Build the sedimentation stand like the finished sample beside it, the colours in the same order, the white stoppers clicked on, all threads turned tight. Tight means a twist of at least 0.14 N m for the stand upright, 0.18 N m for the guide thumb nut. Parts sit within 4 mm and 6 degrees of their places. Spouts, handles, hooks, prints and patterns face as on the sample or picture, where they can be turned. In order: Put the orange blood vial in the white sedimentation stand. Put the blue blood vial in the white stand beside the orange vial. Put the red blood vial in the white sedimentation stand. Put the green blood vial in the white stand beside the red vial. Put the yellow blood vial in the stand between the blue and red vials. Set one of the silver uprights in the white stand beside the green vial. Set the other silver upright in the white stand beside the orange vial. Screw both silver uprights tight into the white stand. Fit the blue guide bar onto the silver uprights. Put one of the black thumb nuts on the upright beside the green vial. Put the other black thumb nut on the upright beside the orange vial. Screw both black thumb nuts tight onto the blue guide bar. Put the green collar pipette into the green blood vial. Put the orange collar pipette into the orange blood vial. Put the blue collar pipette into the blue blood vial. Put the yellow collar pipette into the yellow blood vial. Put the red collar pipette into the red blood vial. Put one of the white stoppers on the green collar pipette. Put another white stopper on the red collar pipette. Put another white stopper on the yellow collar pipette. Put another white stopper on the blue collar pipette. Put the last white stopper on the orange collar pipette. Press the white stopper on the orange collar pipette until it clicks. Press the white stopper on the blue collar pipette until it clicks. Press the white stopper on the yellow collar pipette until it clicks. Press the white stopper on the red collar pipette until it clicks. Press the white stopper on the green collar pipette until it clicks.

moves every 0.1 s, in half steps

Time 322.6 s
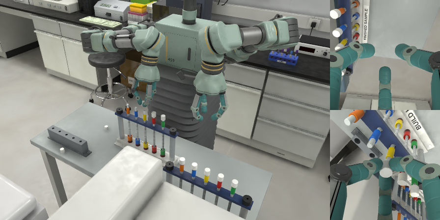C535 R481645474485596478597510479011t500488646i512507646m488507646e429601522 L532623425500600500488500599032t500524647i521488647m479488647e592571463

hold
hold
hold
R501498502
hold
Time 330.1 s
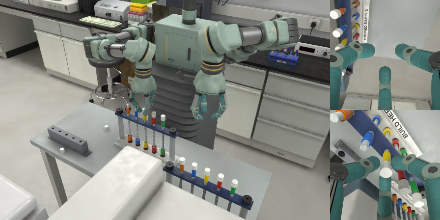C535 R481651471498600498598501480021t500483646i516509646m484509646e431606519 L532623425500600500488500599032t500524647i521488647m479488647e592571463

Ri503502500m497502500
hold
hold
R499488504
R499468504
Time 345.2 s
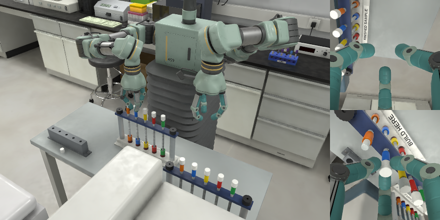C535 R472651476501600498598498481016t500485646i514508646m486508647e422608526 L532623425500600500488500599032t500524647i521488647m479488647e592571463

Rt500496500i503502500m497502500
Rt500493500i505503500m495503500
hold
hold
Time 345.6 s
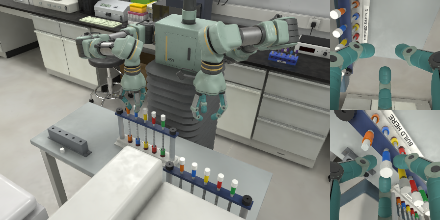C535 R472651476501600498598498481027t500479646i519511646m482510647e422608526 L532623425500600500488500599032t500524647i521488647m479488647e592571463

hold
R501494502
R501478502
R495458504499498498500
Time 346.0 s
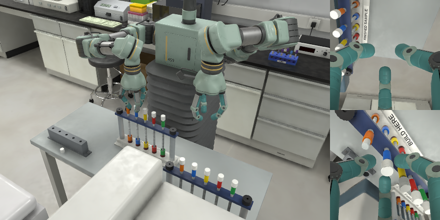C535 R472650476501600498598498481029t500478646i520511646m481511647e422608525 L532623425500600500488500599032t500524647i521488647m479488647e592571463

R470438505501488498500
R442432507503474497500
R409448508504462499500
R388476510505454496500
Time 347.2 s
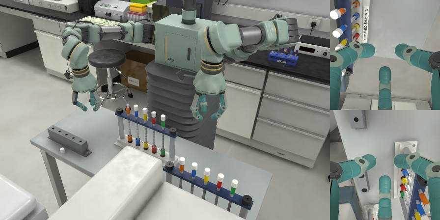C535 R426653478506600508588491547029t500478646i520511646m481511647e408601542 L532623425500600500488500599032t500524647i521488647m479488647e592571463

R390568509504448493500
R394572508504448493500
R398578509502450493500
R402582508502450493500
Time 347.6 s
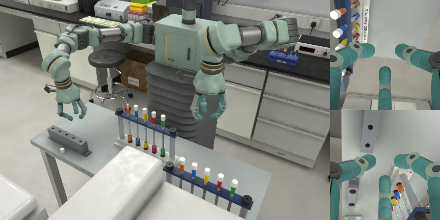C535 R409665479508599512571486569029t500478646i520511646m481511647e406605543 L532623425500600500488500599032t500524647i521488647m479488647e592571463

R411592509502450491500
R423596508502452491500
R445588506500464494500
R466568506
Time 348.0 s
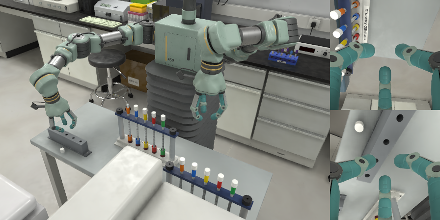C535 R397680479510598515553482583029t500478646i520511646m481511647e408613540 L532623425500600500488500599032t500524647i521488647m479488647e592571463

R485542504
hold
hold
hold
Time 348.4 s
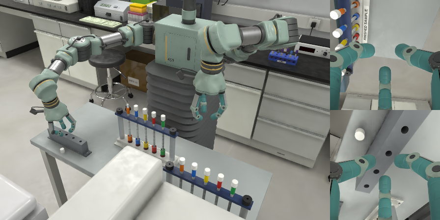C535 R396684480509598515551482584029t500478646i520511646m481511647e408616539 L532623425500600500488500599032t500524647i521488647m479488647e592571463

hold
hold
hold
R503496503
R505496503
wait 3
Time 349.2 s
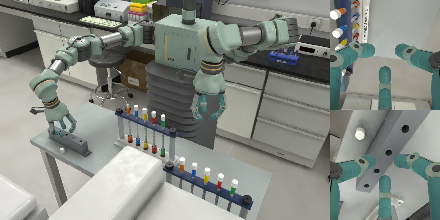C535 R396684480509598515551482584029t500478646i520511646m481511647e408616539 L532623425500600500488500599032t500524647i521488647m479488647e592571463

B501500500
B507500500
B517500500
B526501500
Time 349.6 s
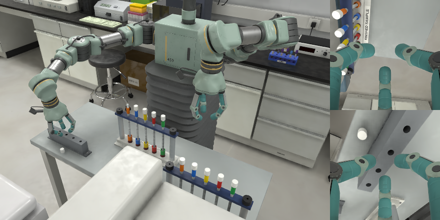C535 R395683478509599514551483584029t500478646i520511646m481511647e407616536 L531622423499600500488500599032t500524647i521488647m479488647e590571460

B526501500
B519501500
hold
hold
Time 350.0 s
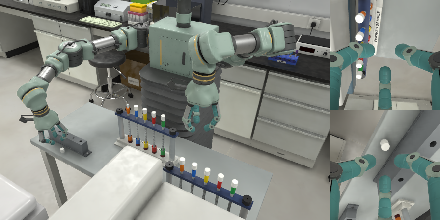C535 R390685468510598516551481584029t500478646i520511646m481511647e403616530 L525624413500600501487499599032t500524647i521488647m479488647e587571453

hold
hold
hold
hold
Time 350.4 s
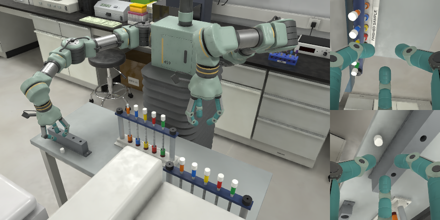C535 R391683471509599515551483584029t500478646i520511646m481511647e403616530 L528622417499600500488500599032t500524647i521488647m479488647e587571454

hold
hold
hold
hold
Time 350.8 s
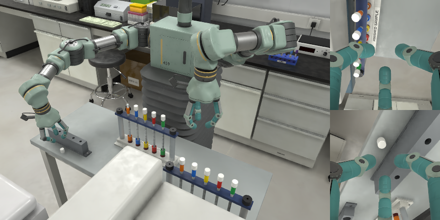C535 R391684470509598515551482584029t500478646i520511646m481511647e403616530 L527623415500600500488500599032t500524647i521488647m479488647e587571454

hold
hold
hold
R501518504m501500500
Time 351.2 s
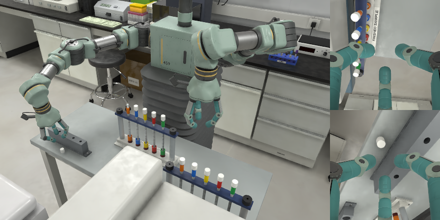C535 R391684470509598515551482584029t500478646i520511646m481511647e403616530 L527623415500600500488500599032t500524647i521488647m479488647e587571454

R500538506t500503499i496497498m505497498
R500562506t500499500i499500500m501500500
R501576504t500504499i495497498m505497498
R501576504t500499501i501501501m498501501
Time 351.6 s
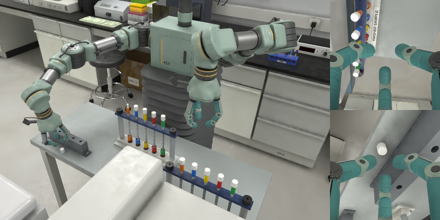C535 R391691470510598515551482584025t500479646i518510646m484510646e404621529 L527623416500600500488500599032t500524647i521488647m479488647e587571454

R501566504
R501550504
R503536503
R503522503
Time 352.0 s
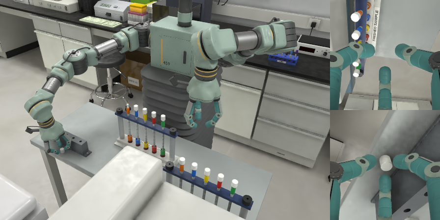C535 R391701470510598515551482584027t500478647i518511646m482510647e405627528 L527623415500600500488500599032t500524647i521488647m479488647e587571454

R501514504
hold
hold
hold
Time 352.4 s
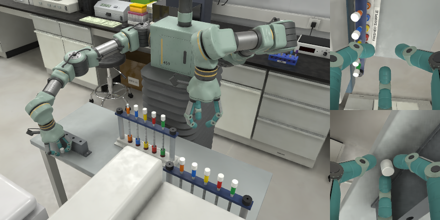C535 R391703470510598515551482584027t500478647i518511646m482510647e406628528 L527623415500600500488500599032t500524647i521488647m479488647e587571454

hold
Rt500505500i496498500m504497500
hold
Rt500503500i496498500m505497500
Rt500500499i496497500m505497500
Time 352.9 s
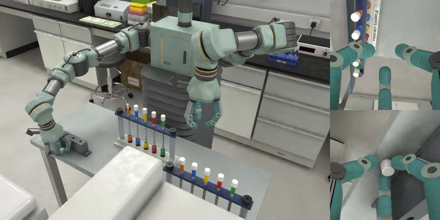C535 R390703470509598515551482584021t500480648i515509647m485508647e406628528 L527623415500600500488500599032t500524647i521488647m479488647e587571454

R504498505i496497500m503499500
Rt500506498i496498498m504498498
Rt500510496i492497495m508496495
Rt500515495i488495493m513493492
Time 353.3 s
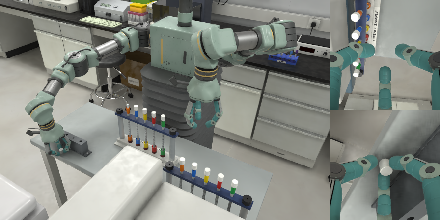C535 R390703470509598515551483584017t500481647i514506646m487505646e406628528 L527623415500600500488500599032t500524647i521488647m479488647e587571454

Rt500514494i488495493m513494492
Rm513497493
Rm512500495
Ri488497495
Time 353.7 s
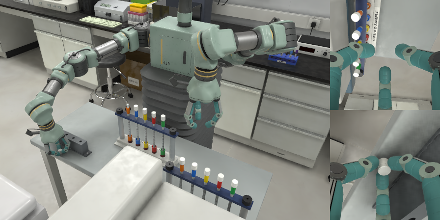C535 R390703470509599515551483584014t500482647i513505645m488503645e406628528 L527623415500600500488500599032t500524647i521488647m479488647e587571454

R505492509
R505486509
R505470509
R504450507t500508496i487496493m513499494
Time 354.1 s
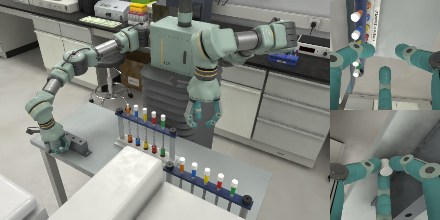C535 R391701470509598515551482584012t500486645i513507646m488505645e405628528 L527623416500600500488500599032t500524647i521488647m479488647e587571454

R505422503i487494493m513497494
R509394504t500506497
R521376506499498502500i486495493m513497494
R543368510495496504500
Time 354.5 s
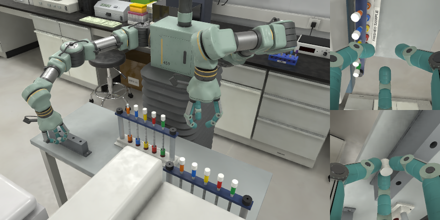C535 R392686470509599514551483585012t500486645i513507646m488505645e403619530 L527623415500600500488500599032t500524647i521488647m479488647e587571454

R565374516492494507500
R585380519489492505500m514498493
R598390521490492507500
R606398521490492507500
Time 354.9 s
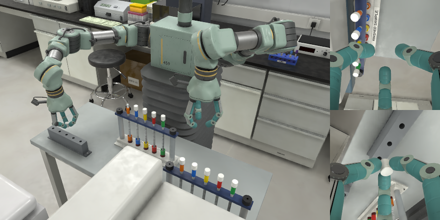C535 R405667473504599509548490587012t500486645i513507646m488506645e398607538 L527623416500600500488500599032t500524647i521488647m479488647e587571454

R613406521492492507500i486495493
R617412522492492507500
R621418523491492505500t500505498
R624422524489492505500
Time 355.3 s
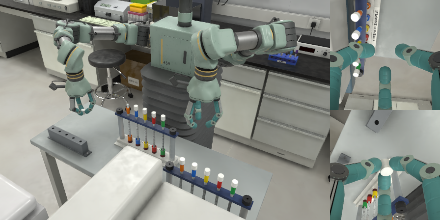C535 R423654476500600504544496590012t500486645i513507646m488506645e398598540 L527623415500600500488500599032t500524647i521488647m479488647e587571454

R626428524490492507500e521470479
R630434524490492507500i485495492m515498493e528472469
R635442525492492507500e536470460
R636452525492492507500i485496492m515499493e543470454
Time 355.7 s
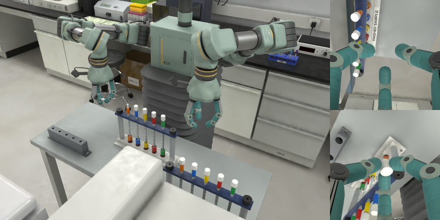C535 R443644479496600498540503592012t500486645i513507646m488506645e402593537 L527623415500600500488500599032t500524647i521488647m479488647e586571454

R633468526492492507500e546478449
R621486523492494507500
R597506519493496504500
R565524514t500504498
